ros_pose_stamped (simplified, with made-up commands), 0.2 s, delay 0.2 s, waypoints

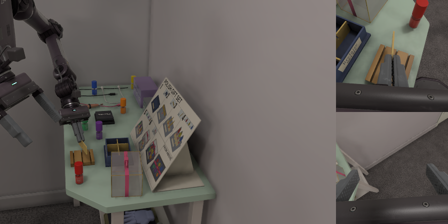R 407 -401 368, 67 -13 -73, -19 -98 0, 110. L 353 56 83, 42 -60 -68, -82 -57 0, 2. Base. Camera 701 -1079 741, -2 91 -42, 100 5 6
right_pose: {position: {x: 0.4073, y: -0.4008, z: 0.3682}, orientation: {x: 0.927, y: -0.089, z: 0.364, w: 0.034}}
right_gripper: {position: 0.1100}
left_pose: {position: {x: 0.3534, y: 0.0560, z: 0.0834}, orientation: {x: 0.813, y: -0.424, z: 0.353, w: 0.187}}
left_gripper: {position: 0.0016}
base: {forward: 0.0000, left: 0.0000, turn_left: 0.000}

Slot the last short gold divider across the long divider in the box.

right_pose: {position: {x: 0.4070, y: -0.4012, z: 0.3681}, orientation: {x: 0.926, y: -0.089, z: 0.364, w: 0.034}}
left_pose: {position: {x: 0.3826, y: 0.0574, z: 0.0899}, orientation: {x: 0.866, y: -0.300, z: 0.377, w: 0.133}}
left_gripper: {position: 0.0000}
